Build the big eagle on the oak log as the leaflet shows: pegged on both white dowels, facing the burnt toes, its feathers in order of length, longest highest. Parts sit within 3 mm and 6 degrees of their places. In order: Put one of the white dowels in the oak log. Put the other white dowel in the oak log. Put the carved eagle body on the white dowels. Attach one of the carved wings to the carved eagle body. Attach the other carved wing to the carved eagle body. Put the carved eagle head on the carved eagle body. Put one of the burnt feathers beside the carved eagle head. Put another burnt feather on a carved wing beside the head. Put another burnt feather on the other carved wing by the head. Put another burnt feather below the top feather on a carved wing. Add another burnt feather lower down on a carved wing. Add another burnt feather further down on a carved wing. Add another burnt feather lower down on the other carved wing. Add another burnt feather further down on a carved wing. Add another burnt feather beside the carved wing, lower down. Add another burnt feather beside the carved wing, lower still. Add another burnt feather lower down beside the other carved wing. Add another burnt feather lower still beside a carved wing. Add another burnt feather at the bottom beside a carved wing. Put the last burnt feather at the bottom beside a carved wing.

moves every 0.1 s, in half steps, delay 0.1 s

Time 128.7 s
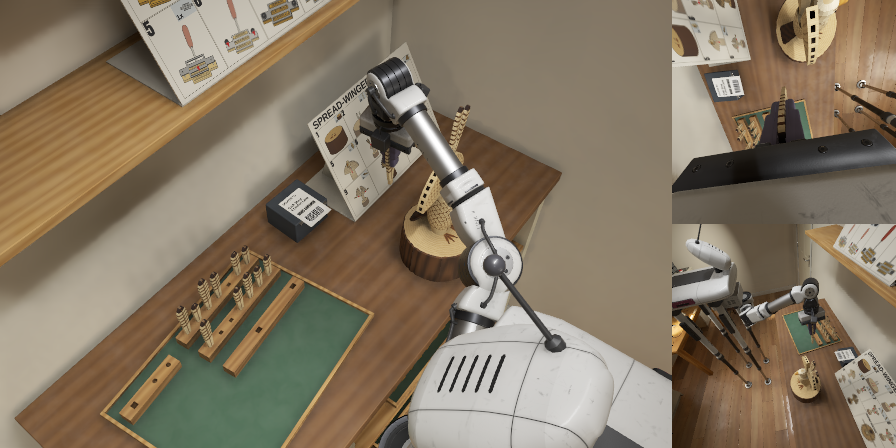C551 R537739490508599515582502443006e563724409

R615478523504502494500e512502497
R593492522503502496500e507504497
R565510520
R543520515
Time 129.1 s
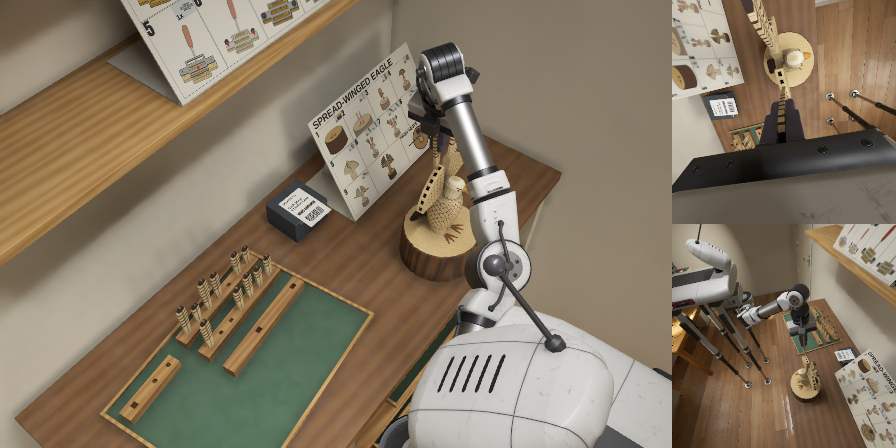C551 R553737494510598516582501442006e565725408

R522524509502500499500
R509518505
R499510503502500499500
R498504501
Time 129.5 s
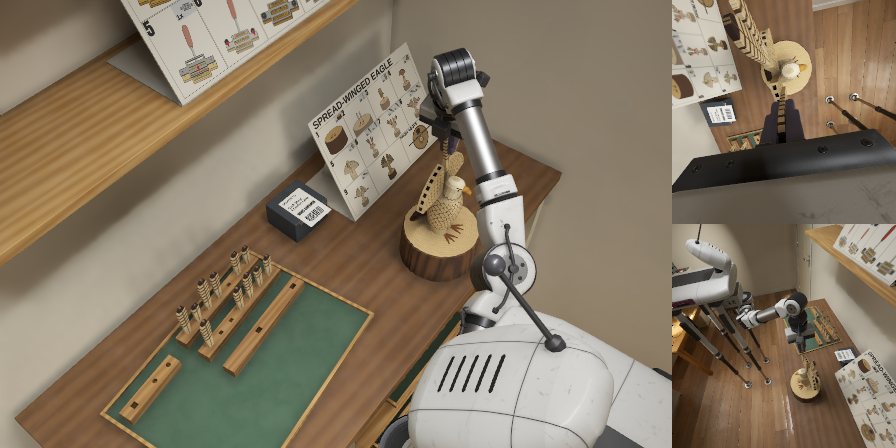C551 R556741495511598517582501442006e567727408

hold
hold
R498500501
R494502505
R493502508499500498500
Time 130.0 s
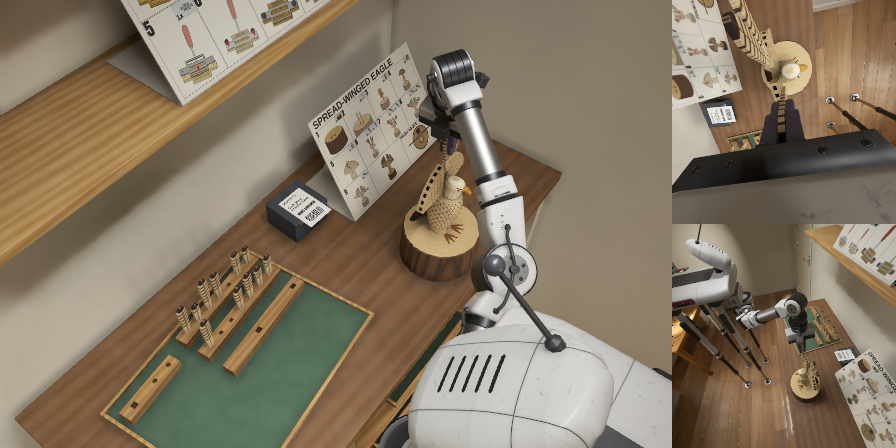C551 R556741495511598517582501442006e567727408

R491502509
R490500507499500498500
R490500507
R493500508499500498500
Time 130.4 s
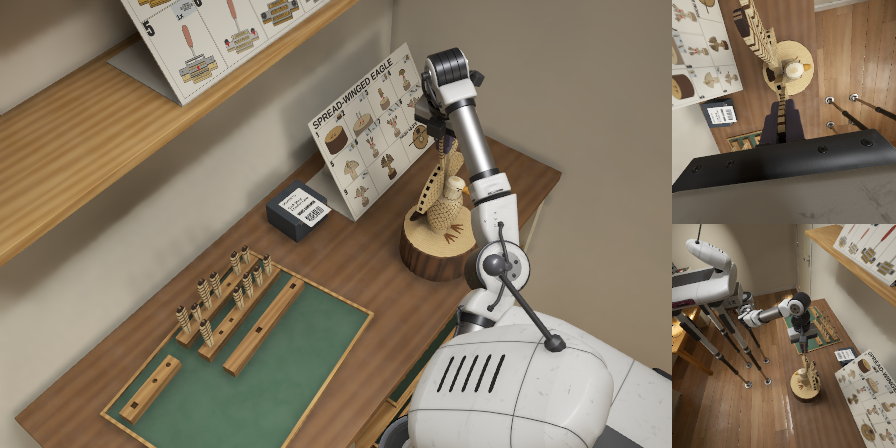C551 R554742497512598516582500442006e564727409

R493502508
R494504505
R495504504
R499504503
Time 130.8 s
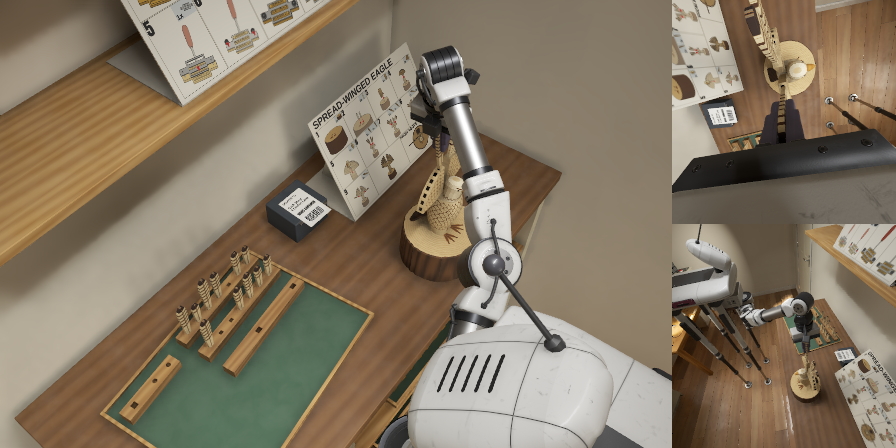C551 R553742498513598516582499442006e561727410

R501504502
R500506500
R500506500
R501506502
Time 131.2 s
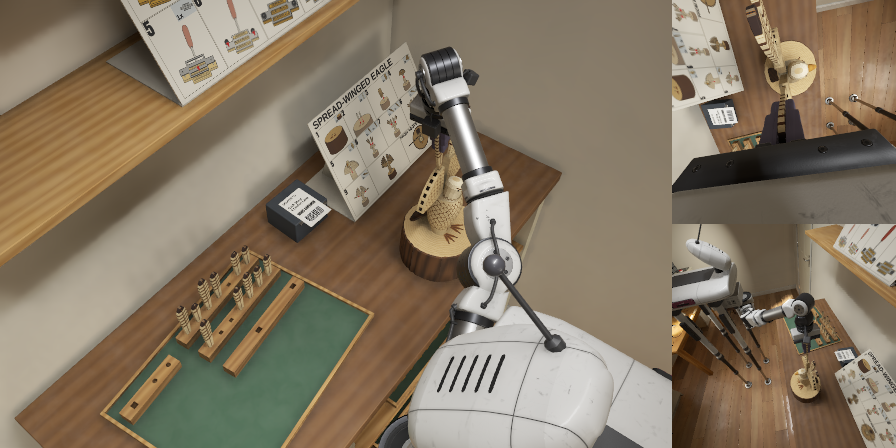C551 R553743498513598516582499442006e562727410

R501506502
R501508502
R503508501
R503510501
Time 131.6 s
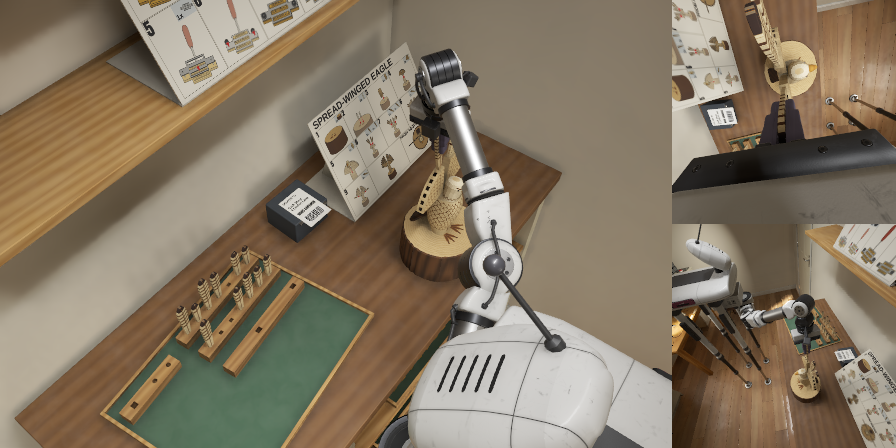C551 R553745499513598516582499442006e563728411

R501510502
R501508502
R501508502
R501508502
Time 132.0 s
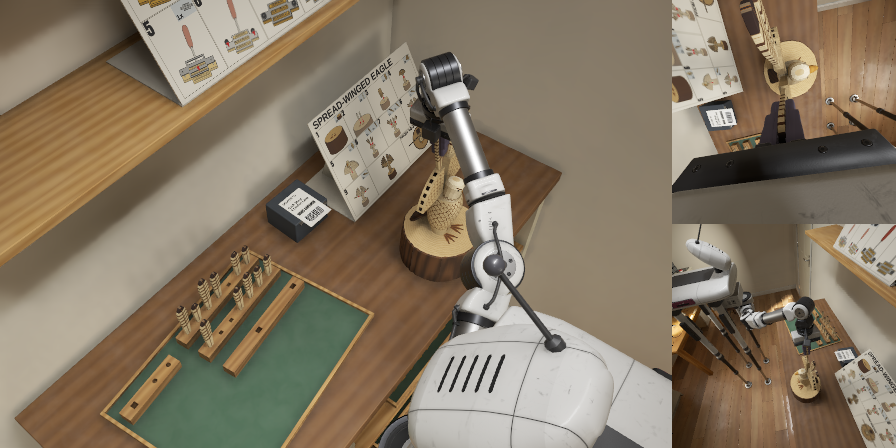C551 R553746499513598516582499442006e564729411

R501508502
R500506500
R500500500
hold
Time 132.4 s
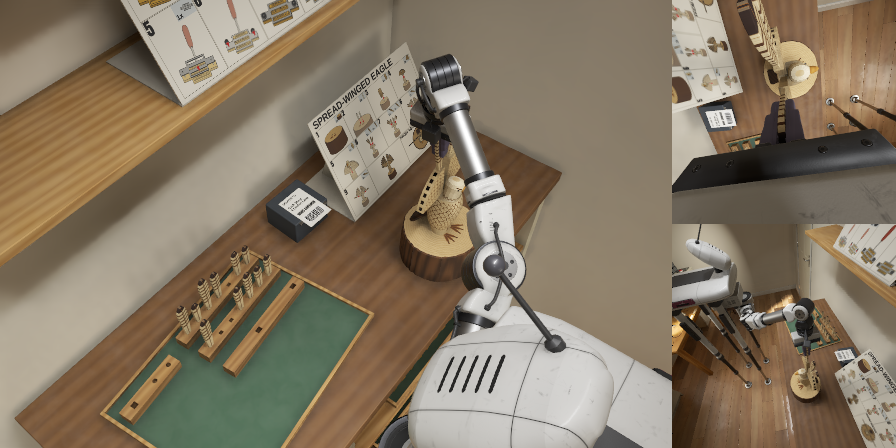C551 R553747499513598516582499442006e564730410

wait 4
R500500500500500500522
hold
hold
hold
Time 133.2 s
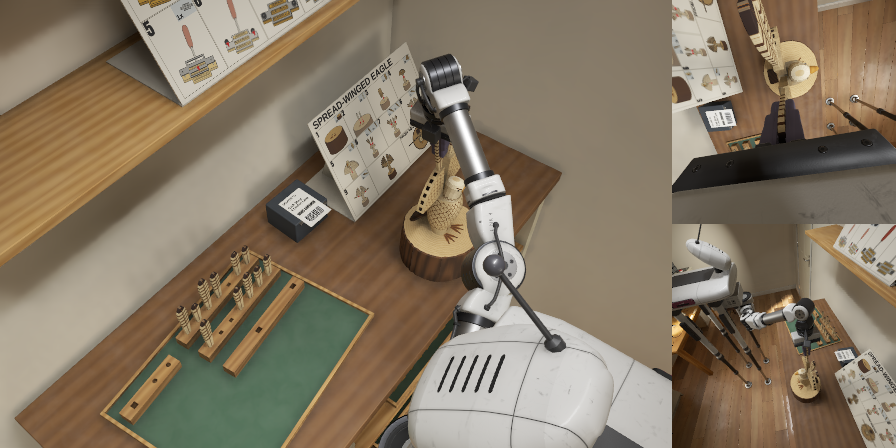C551 R553747499513598516582499442006e564730411

hold
hold
R500498500
R498488496
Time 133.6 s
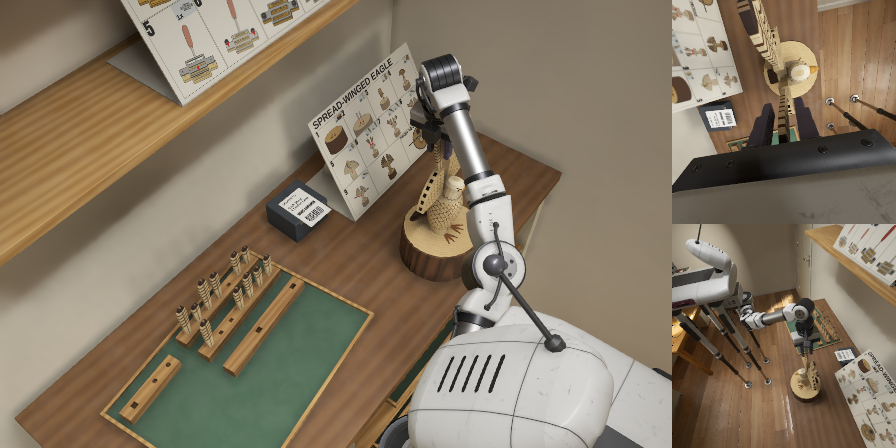C551 R553747499513598516582499442028e564729411

R495478494
R488472484
R477478471
R460498453497500499500
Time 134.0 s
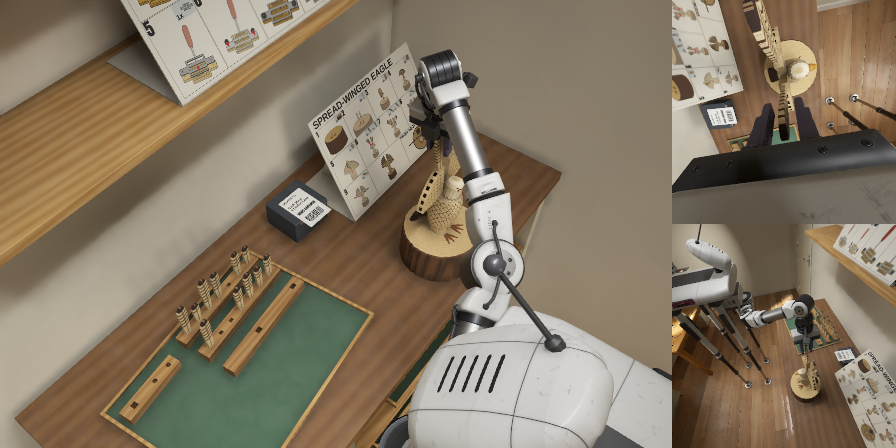C551 R551743497513598516582499442028e564727409

R440520440496500502500e547508478
R417540433495500503500e542500476
R397552432495500503500e525496483
R377556446493498503500e495506504
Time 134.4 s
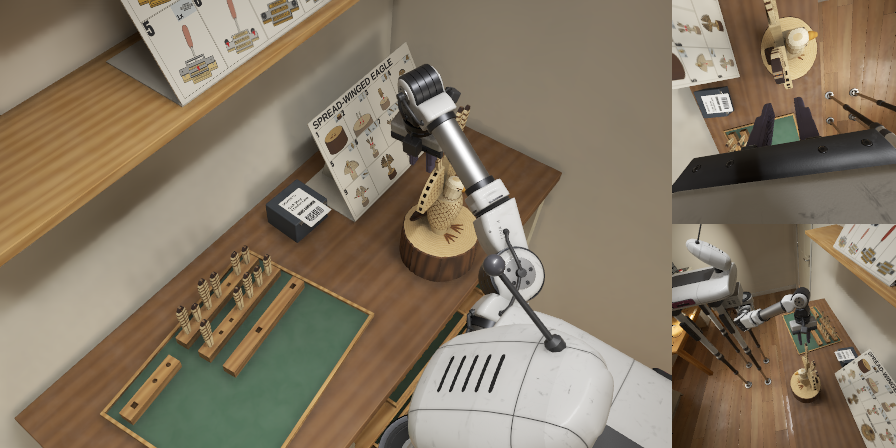C551 R537748485512598514582498442028e572728405

R367556462494498505500
R360554476494498505500
R361550478495498504500
R362550475495498504500
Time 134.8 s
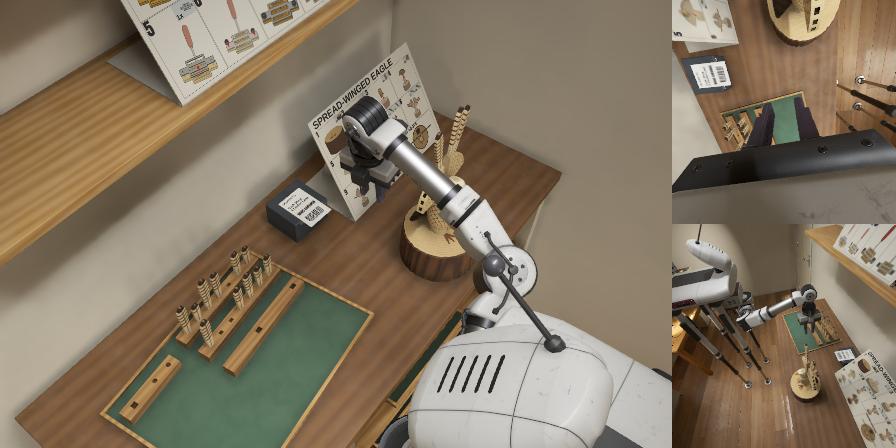C551 R510759477509599510582498443028e563731411

R363554472495498504500
R365556471495498504500
R365556471495498504500
R365556471495498504500
